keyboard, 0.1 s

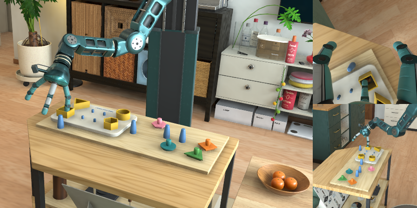R -358 561 1298, -30 92 -24, -18 19 97, 148, tips 0 -84 153, 73 42 152, -73 42 152. Base. Camera 647, 3 38 93, 100 -7 0

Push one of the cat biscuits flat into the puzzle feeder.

> r3
